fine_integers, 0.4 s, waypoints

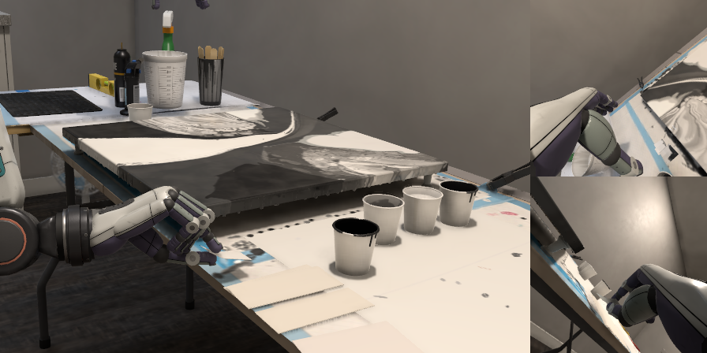R 296 -756 38, 72 -41 -56, 62 0 79, 0, tips 21 40 122, 21 54 121, 6 37 87, -9 32 78, -18 32 70. L 590 -72 278, 0 0 -100, -100 0 0, 93, tips 15 10 122, 21 -103 119, 4 -105 123, -13 -106 119, -28 -102 98. Camera -36 -1363 349, 53 79 -30, 84 -54 4
29588,-75586,3836,17055,13869,4145,0,2105,4000,12234,2088,5448,12074,613,3670,8680,-894,3183,7816,-1841,3208,7050,59021,-7177,27797,22228,-22199,-14,9310,1504,970,12203,2123,-10343,11904,400,-10497,12289,-1252,-10557,11938,-2835,-10154,9840

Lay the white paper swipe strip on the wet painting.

31329,-74301,8188,16938,13884,4209,0,2114,4298,12132,2056,5031,11935,609,3614,8603,-903,3180,7777,-1773,3229,7088,59045,-7170,27780,22228,-22198,-5,9310,1504,970,12203,2123,-10343,11904,400,-10497,12289,-1252,-10557,11938,-2835,-10154,9840
